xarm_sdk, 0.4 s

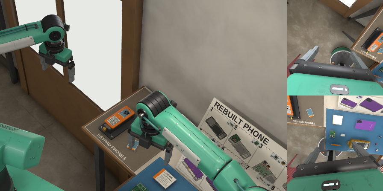R 465 -186 239, 0 0 -100, 0 -100 0, 110. L 648 291 174, 0 0 -100, 0 -100 0, 110. Camera -308 -538 1423, 60 30 -74, 49 -87 5
right.set_servo_cartesian([465.3, -185.5, 238.8, 180.0, 0.1, 0.0])
right.set_gripper_position(850)
left.set_servo_cartesian([647.6, 290.5, 173.9, 180.0, 0.1, 0.0])
left.set_gripper_position(850)

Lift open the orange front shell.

right.set_servo_cartesian([465.5, -185.8, 239.0, 180.0, 0.1, 0.0])
left.set_servo_cartesian([648.7, 280.4, 171.9, 180.0, 0.1, -0.5])
left.set_gripper_position(497)
